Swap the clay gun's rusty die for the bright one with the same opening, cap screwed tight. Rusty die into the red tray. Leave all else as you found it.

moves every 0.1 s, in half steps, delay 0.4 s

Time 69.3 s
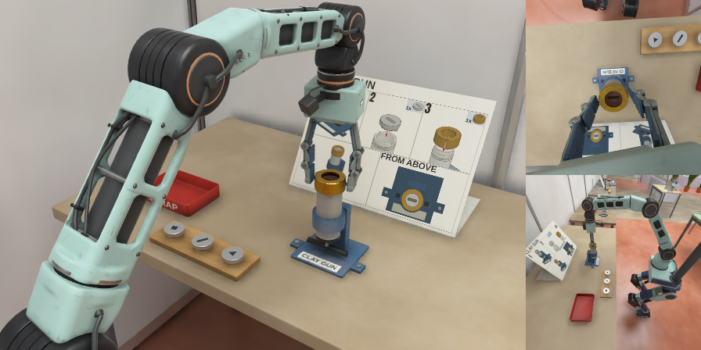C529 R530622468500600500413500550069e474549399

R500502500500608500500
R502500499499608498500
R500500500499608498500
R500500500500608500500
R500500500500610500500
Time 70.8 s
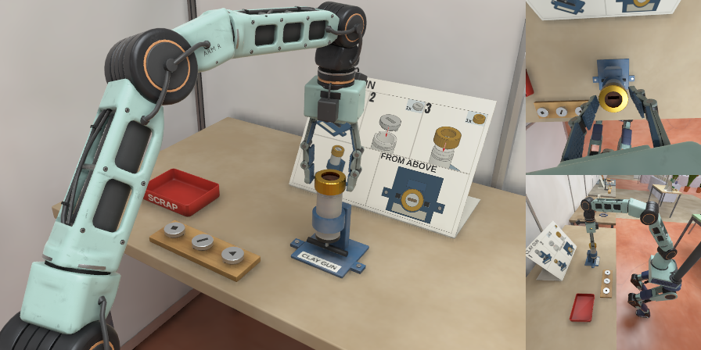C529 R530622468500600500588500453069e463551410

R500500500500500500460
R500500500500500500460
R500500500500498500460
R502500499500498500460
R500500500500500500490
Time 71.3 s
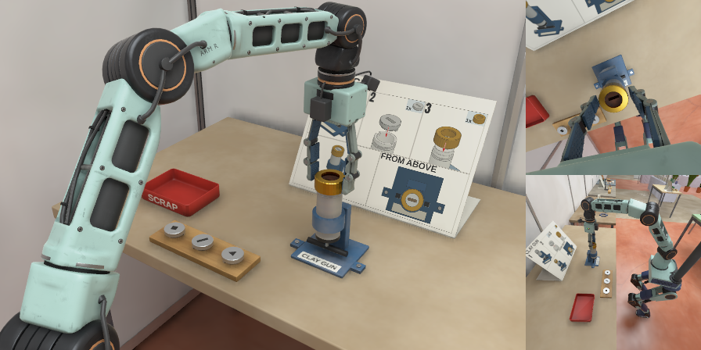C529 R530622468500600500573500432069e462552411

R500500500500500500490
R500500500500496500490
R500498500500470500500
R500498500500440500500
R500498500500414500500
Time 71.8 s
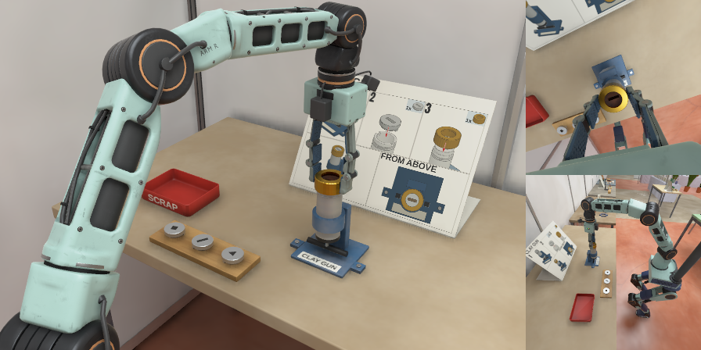C529 R530622468500600500574500432058e462552411

R500498500500400500500
R500498500501392502500
R500498500503392501500
R500498500501392502500
R500498500501392502500
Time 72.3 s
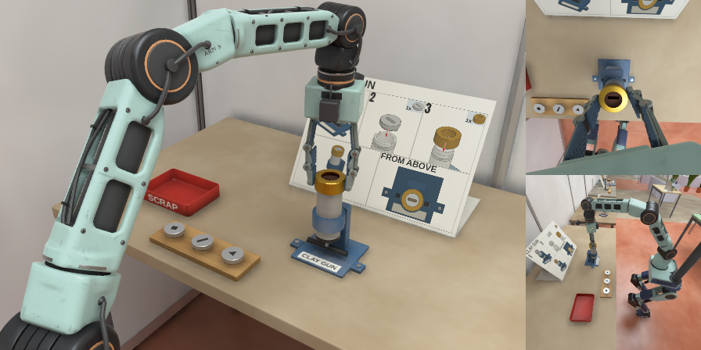C529 R530622468500600499598500478058e463551410

R500498500501390502500
R500498500501390502500
R500498500501390502500
R500498500501392502500
R500498500501390502500
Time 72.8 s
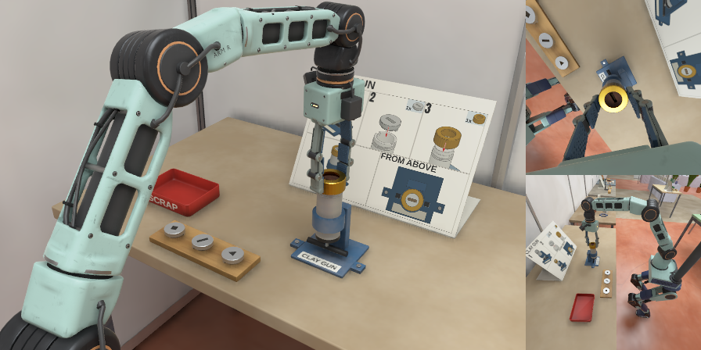C529 R530622468500600500569500572058e467549406

R500498500500392500500
R500496500501392502500
R500496500501392502500
R500496500501392502500
R500496500503390501500
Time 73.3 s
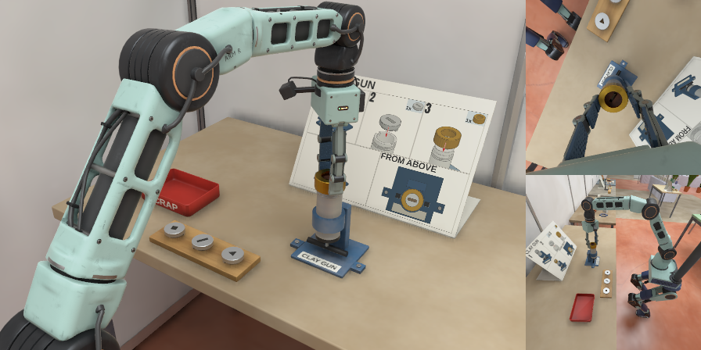C529 R530622468500600500471500596058e470549403

R500496500501392502500
R500496500501392502500
R500496500501392502500
R500496500502390503500
R500496500500390504500
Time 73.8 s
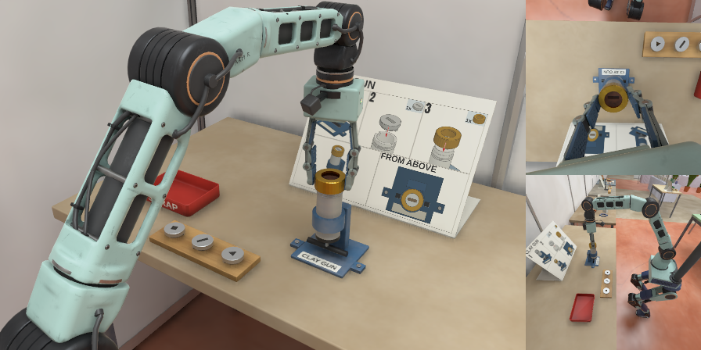C529 R530621467501600500403501524058e474549400

R500496500499390503500
R500496500499392503500
R500496500499392503500
R500496500498390501500
R500496500498392501500
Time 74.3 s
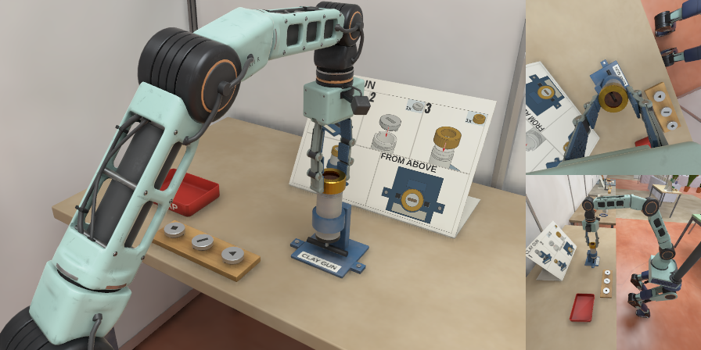C529 R530621467501600500431501428058e477549396

R500496500498390501500
R500496500498392501500
R500494500500408500500
R500494500500426500500
R498500501500456500500
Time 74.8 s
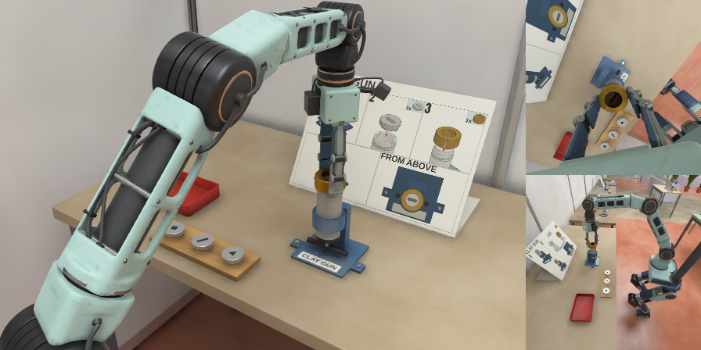C529 R530621467500600501516501401058e482550393

R500502500
hold
hold
hold
hold
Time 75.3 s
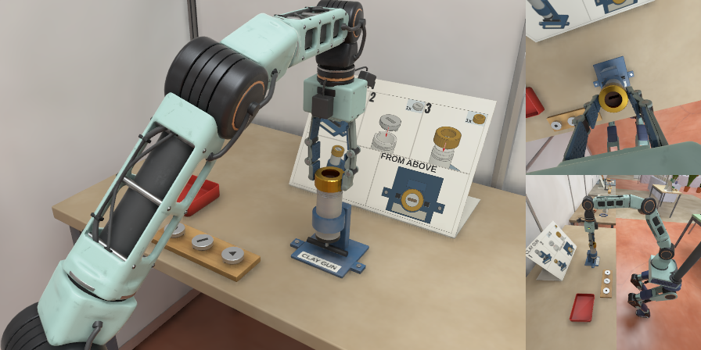C529 R530621468500600500580500441058e485551392

R500482500
R501464497500502500500
R507450486500510500500
R519446471500522500500
R539462442500546500500
R554486418500568500500
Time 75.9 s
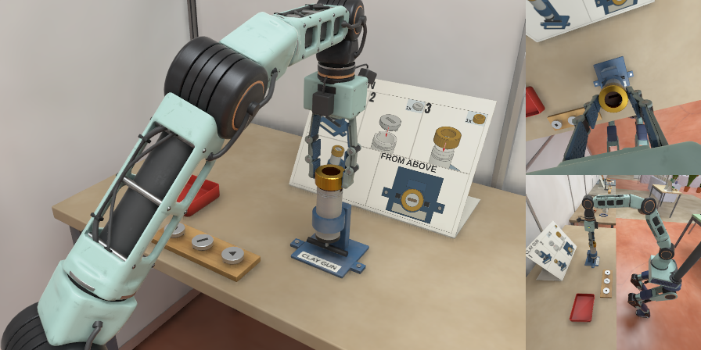C529 R530619468500600500580500440058e485551392

R562506405500578500500
R565520401498580501500
R560546409498580501500
R552574421497580499500
R533598448497580499500
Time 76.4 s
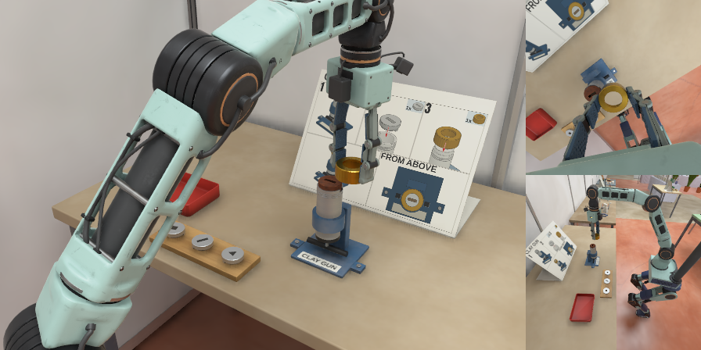C529 R539609453500600501549501413058e484548386

R519614471499580498500
R508618487499580498500
R501610497499578498500
R498596501499576498500
R500582500499568498500
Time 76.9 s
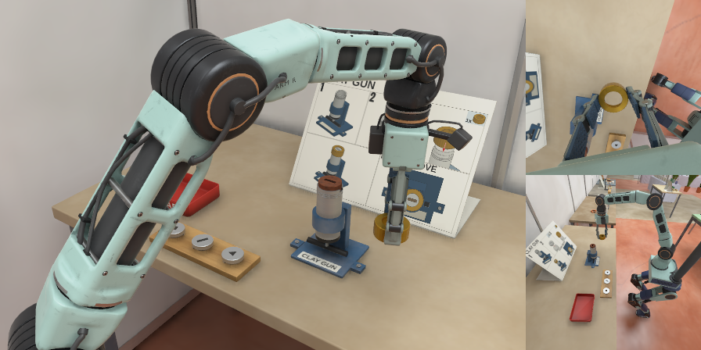C529 R552629432499600500473500404058e484545378

R500564500500542500500
R498550501500518500500
R498534501
R499520498
R502510499502500499500
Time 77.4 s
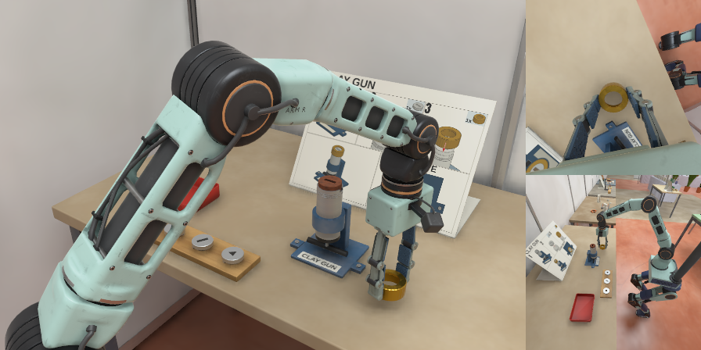C529 R553654431500600499421499439058e488550383

hold
R500502500
hold
R500500500
hold
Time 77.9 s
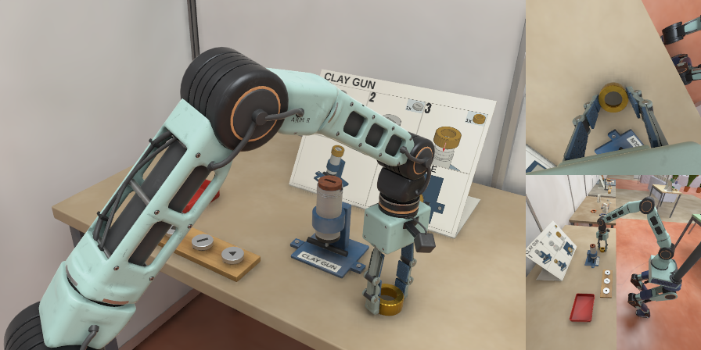C529 R553663431500600500416500446058e490552385

hold
hold
R500500500500500500511
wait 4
R500490500
R500474500
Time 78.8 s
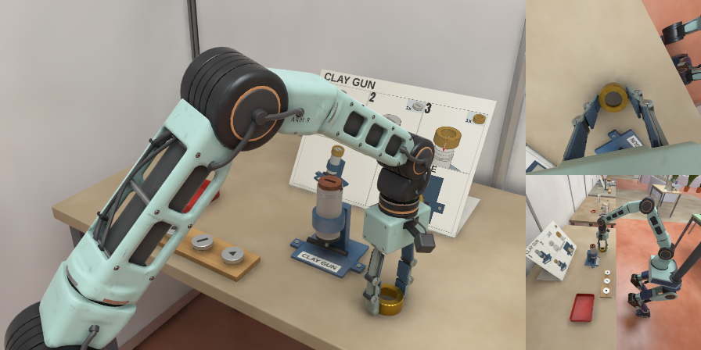C529 R553663431500600500416500446064e490552385

R499442498500504500500
R502414499500510500500
R502392499500522500500
R500386500498536501500
R496380505498546501500
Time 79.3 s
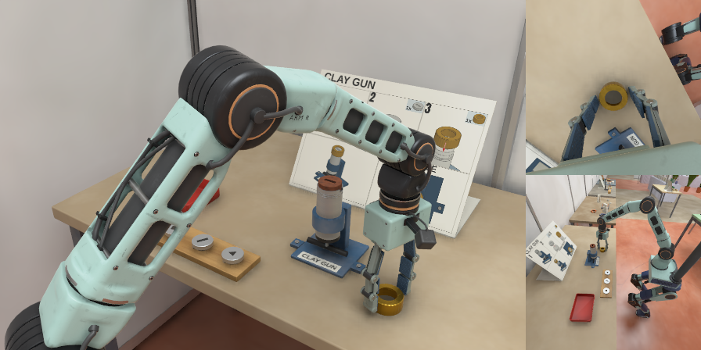C529 R553660431500600500416500446069e489551384

R491380515498550501492
R479398530498550501500
R466416551500550500500
R452446574500550500500
R442474590498550501500
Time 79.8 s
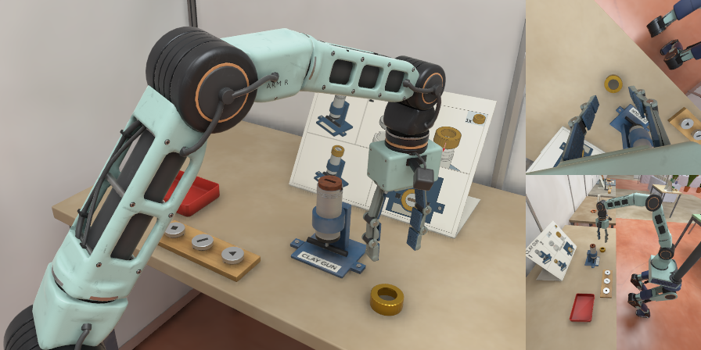C529 R553631431500600500405500470069e481545382

R441498593498550501500
R443510585500550500500
R452512569500550500500
R462512556500550500500
R476508540503542501500
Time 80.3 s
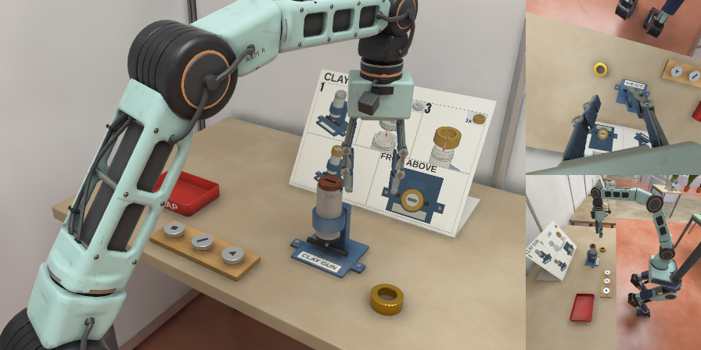C529 R542611447500600500402500517061e477545389

R485504524503528501500
R493502512500516500500
hold
R500500500
hold
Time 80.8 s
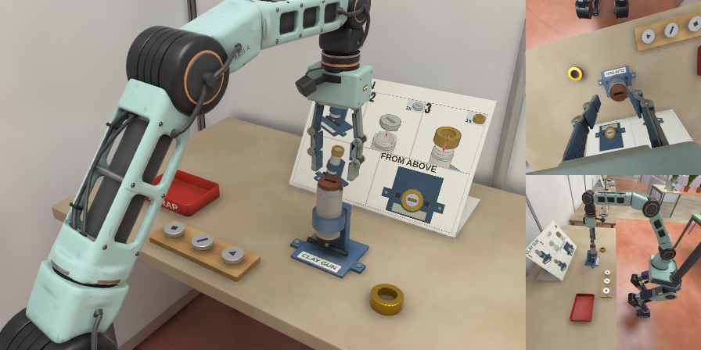C529 R531614465500600500419500559061e474548399

hold
hold
R500508500
R500518500
R501526502
R501526502
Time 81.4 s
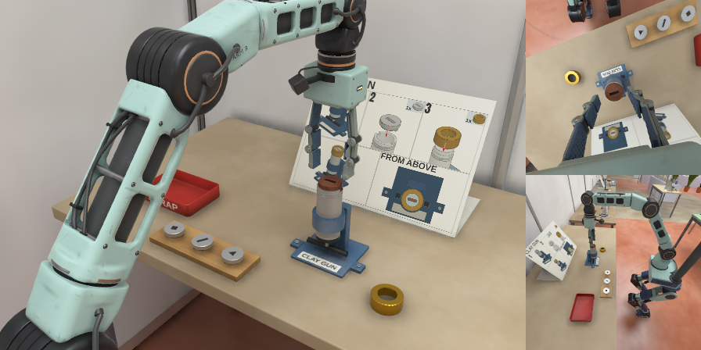C529 R530614467500600500424500565061e473549400

R501520502
R500512500
R500506500
R500502500
R500500500500500500460
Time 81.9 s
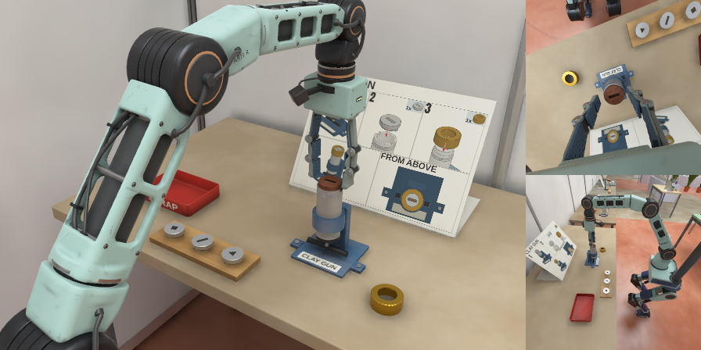C529 R530619467500600500424500564061e473549400

R500500500500500500460
R500500500500500500460
R500500500500500500460
R500500500500500500460
R500500500500500500490
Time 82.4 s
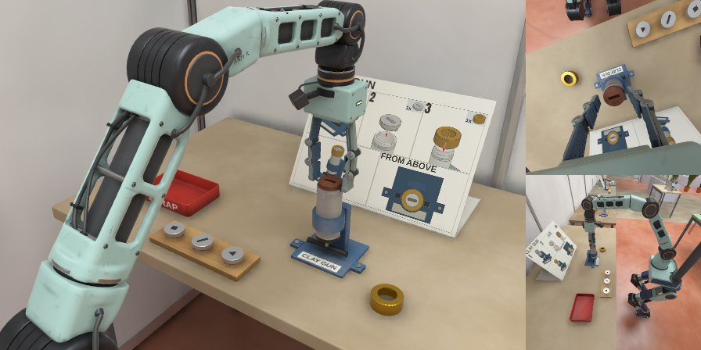C529 R530621467500600500424500564061e473549400

R500500500500500500490
R500500500500500500490
hold
hold
hold
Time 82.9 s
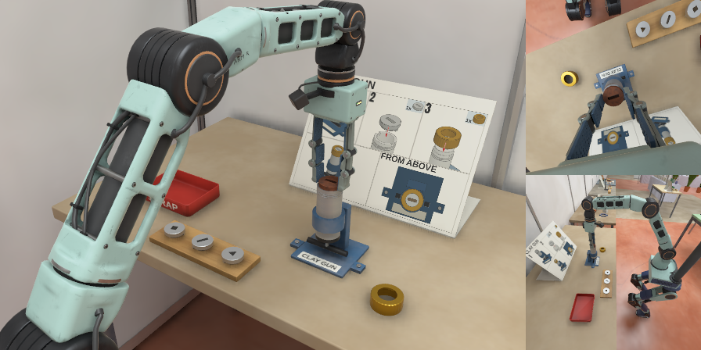C529 R530621467500600500424500564044e473549400

hold
hold
hold
R499500503
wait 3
R500484500
R498468501
R488456508
R473456517
R452476533502498499500
R433504548
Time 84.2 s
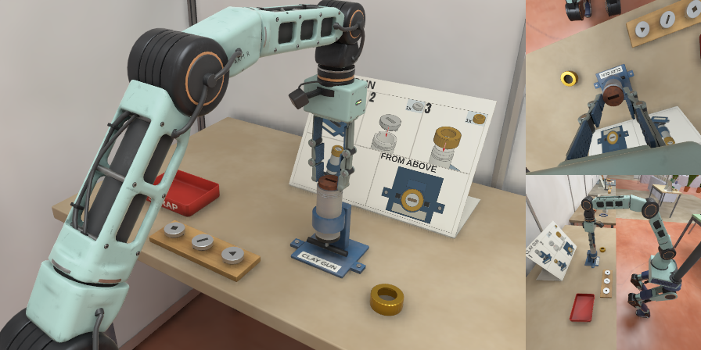C529 R530620468500600500424500564044e473549400

R417520559502496499500
R405526566
R401526569502496499500
R402528566502496499500
R405528566503496498500
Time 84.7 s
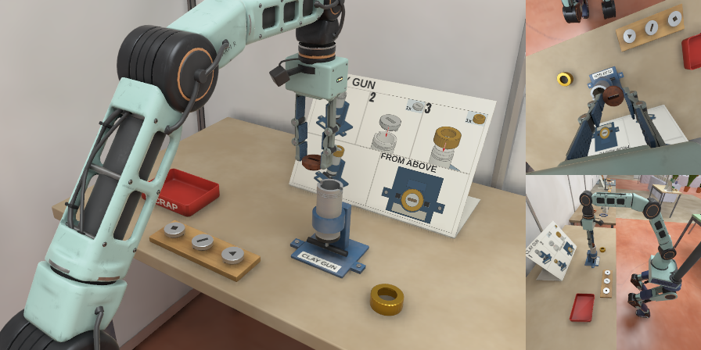C529 R520613475501600501423500564044e470548402

R403528567504496500500
R405528566503496501500
R403528567502496499500
R403530567503496498500
R406534565
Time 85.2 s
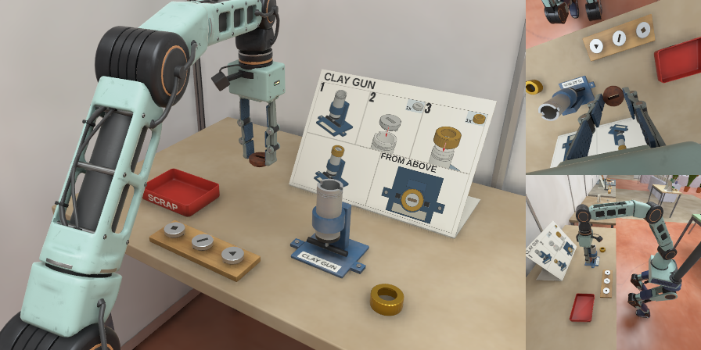C529 R494620494502600502421501561044e460550410

R410542563503498501500
R413554561
R425558553
R438560545
R457556530
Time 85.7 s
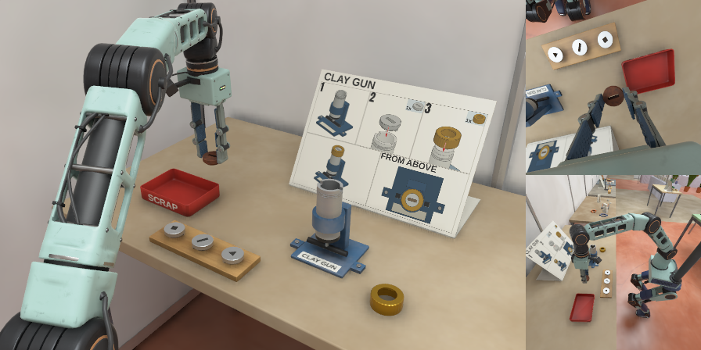C529 R468629512503600503419501558044e451560423

R471548521
R484532513
R490522507
hold
R500502500
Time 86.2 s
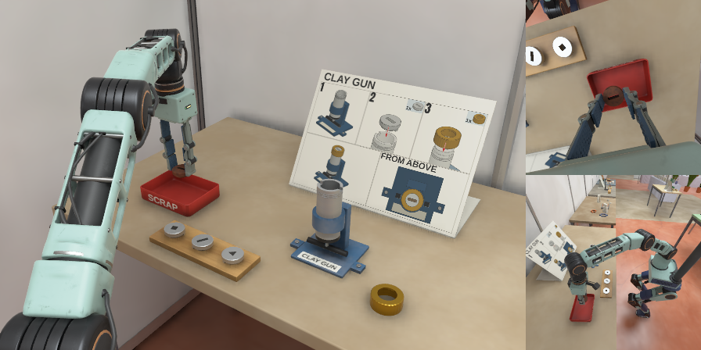C529 R449645526503600504418500558044e443575435

hold
R500500500
hold
R500510500
R500522500
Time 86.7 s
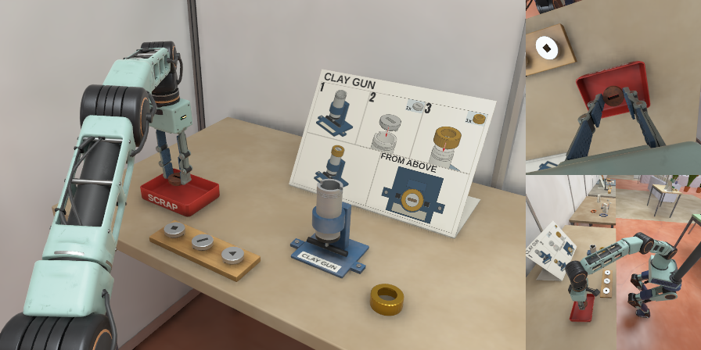C529 R446650528503600504418500558044e442577437

R500532500
R500534500
R500532500
R502526499
R500516500
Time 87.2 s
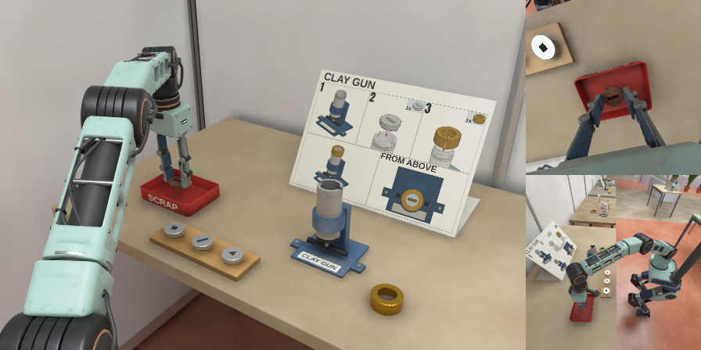C529 R446654528503600504418500558044e442578437

R500510500
hold
hold
R500502500500500500517
hold
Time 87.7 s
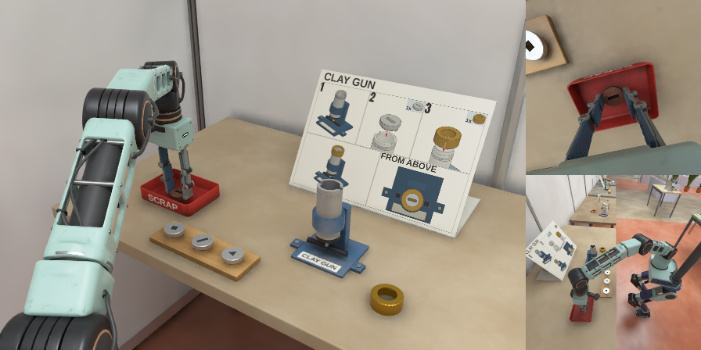C529 R446661528503600504418500558044e442579438

hold
hold
hold
hold
R500490500
R500474500
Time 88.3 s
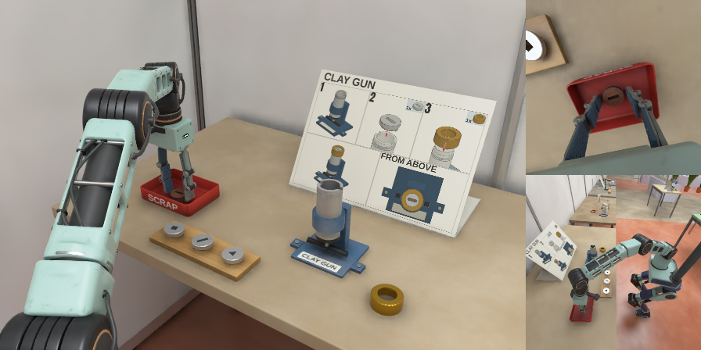C529 R446661528503600504418500558061e442579438

R501448497
R503420491
R510414472500496500500
R519430445500492500500
R531458418498478501500
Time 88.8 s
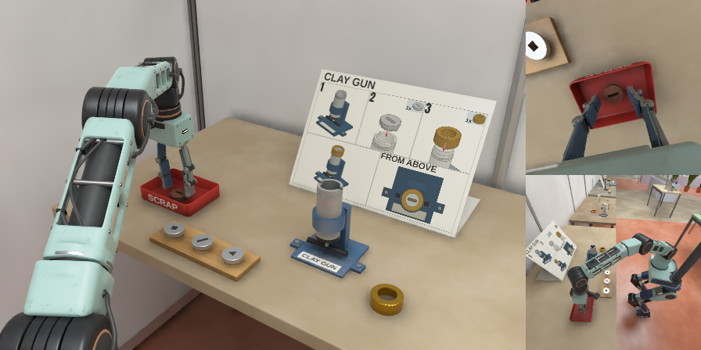C529 R446657528503600504418500558061e442578437

R540484396497460502500
R544502381496448500500
R544506376496444500500
R543510379494444502500
R539516391494444502500
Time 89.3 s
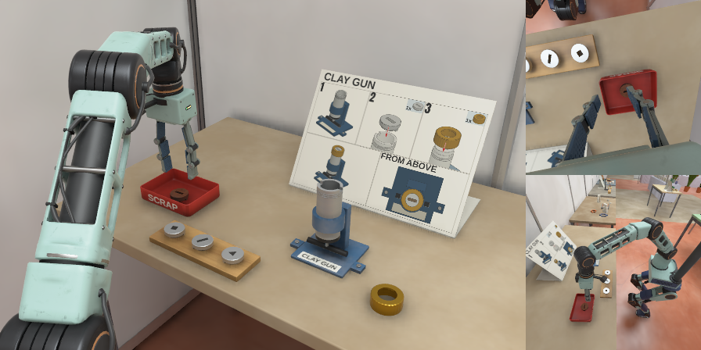C529 R452640513502600505411500547061e445561426

R531528411493444500500
R523536435494444499500
R514540462496454500500
R506532484496472500500
R502520496497486499500
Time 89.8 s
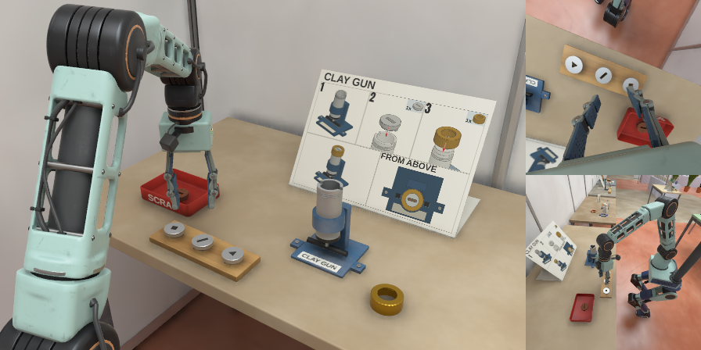C529 R463643482500600503400500495061e451541400

hold
hold
R500500500
hold
R500506500
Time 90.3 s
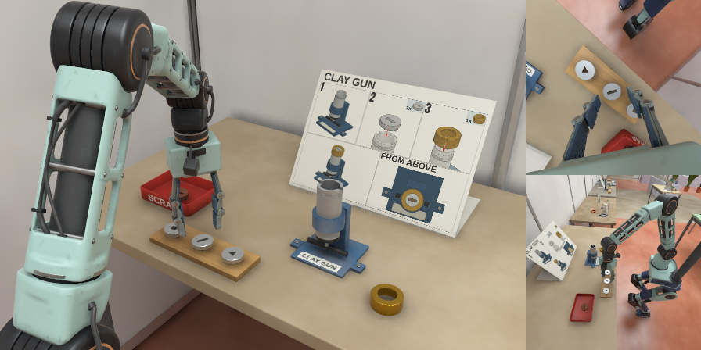C529 R465651474500600500406500466061e454540397

R502516499
R503526501
R504532502
R504528502
R503520501
R501510502
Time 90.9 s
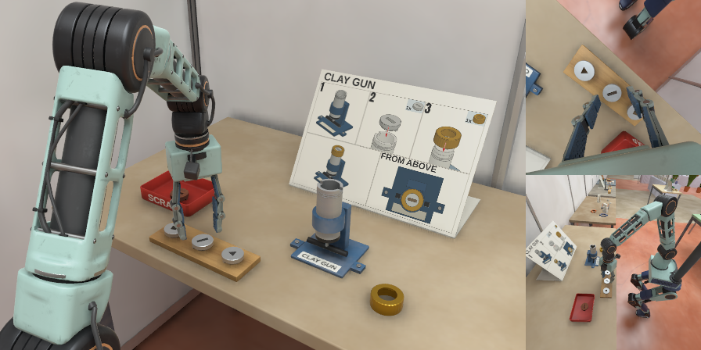C529 R465653474500600500406500466061e454541397

hold
hold
R500500500500500500460
R500500500500500500460
R500500500500500500460
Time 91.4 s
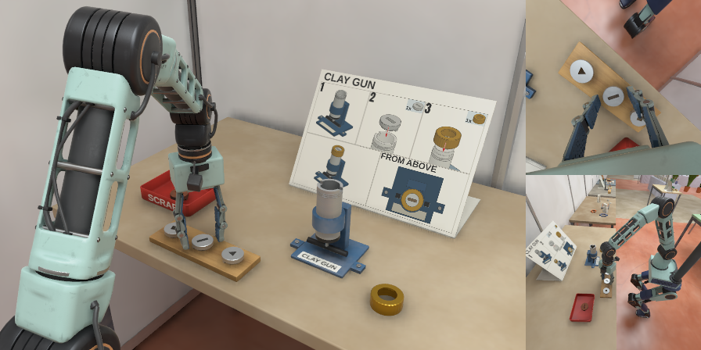C529 R466659475500600500406500466061e456543400

R500500500500500500460
R500500500500500500490
R500500500500500500490
R500500500500500500490
hold
hold
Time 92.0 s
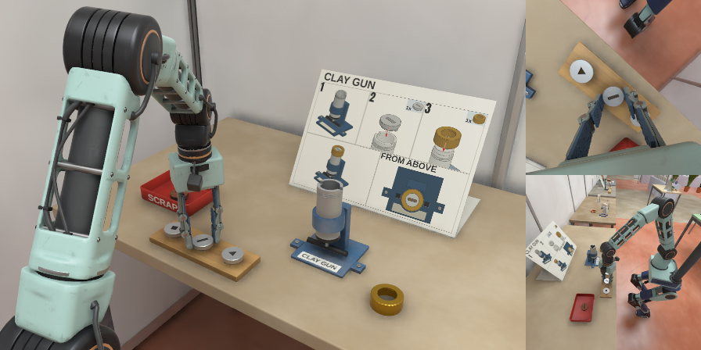C529 R466659475500600500406500466044e456543400

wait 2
R500484500
R502466499
R504436500500506500500
R512412500500514500500
R527396497500526500500
R546396497500536500500
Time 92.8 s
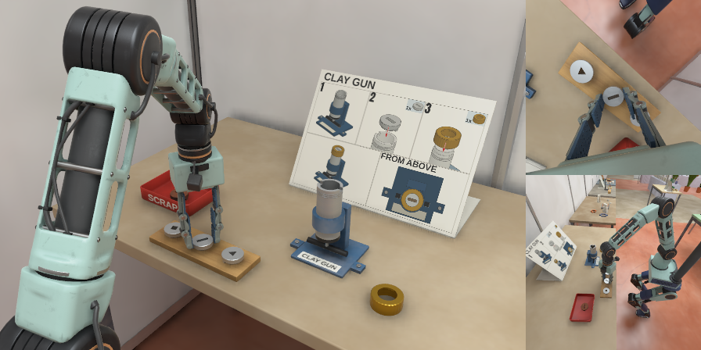C529 R466658475500600500406500466044e455542400

R565406494498540501500
R581416493498544501500
R594428491499544498500
R602438491499544498500
R609450492500544500500
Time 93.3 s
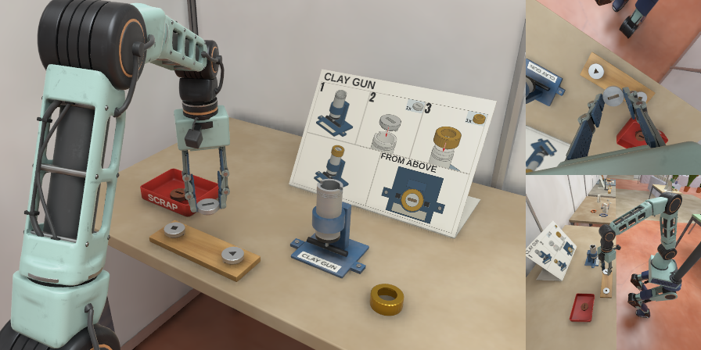C529 R472634474500600501401500484044e453538392

R612462489500544500500
R611474490499542498500
R609482492501542497500
R596496490501540497500
R581508493502536499500
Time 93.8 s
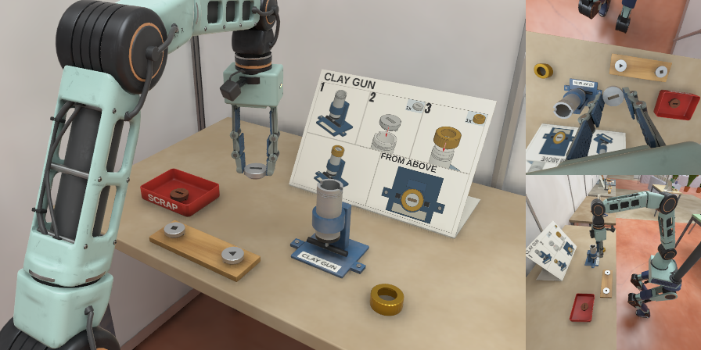C529 R495616472500600500402500522044e459540392

R554524496500524500500
R531536497499510498500
R513532499
R504520500
hold
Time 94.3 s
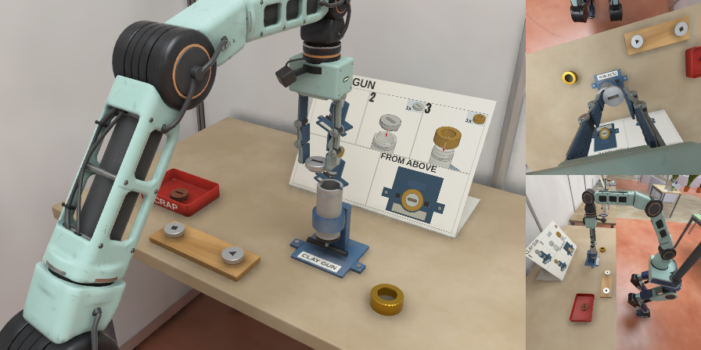C529 R525611468499600500420499560044e471547399

hold
hold
hold
R498500501
R500504500500502500500
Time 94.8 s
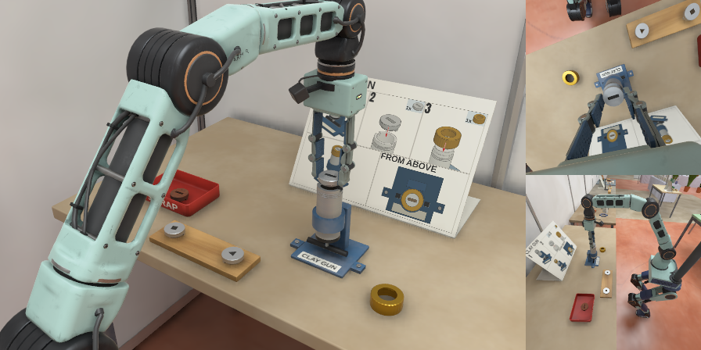C529 R530618467500600500423500564044e473549400

R500508500
R500510500
R500510500
R500510500
R500510500
hold
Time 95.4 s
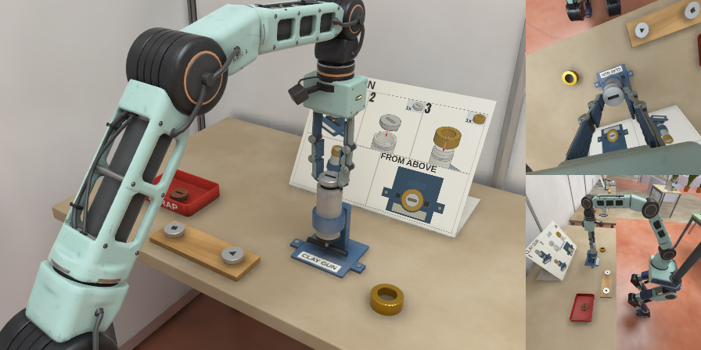C529 R530619467500600500423500564044e473549400

hold
R500504500500500500517
hold
hold
hold
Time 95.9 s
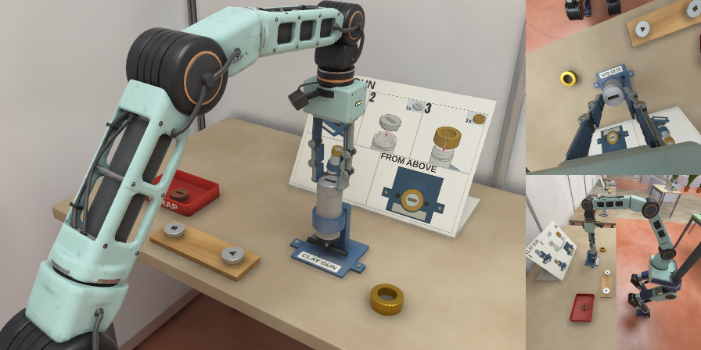C529 R530621468500600500424500564044e473549400

hold
hold
hold
hold
R500492500
R500478500
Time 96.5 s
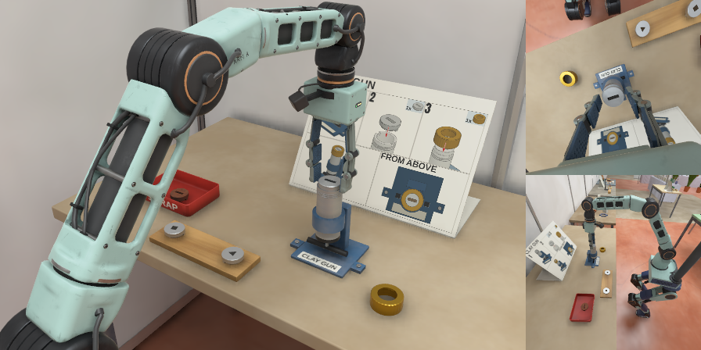C529 R530622468500600500424500564061e473549400

R505464492
R511456481500494500500
R527464461500482500515
R542486437500468500500
R554504418501458502500
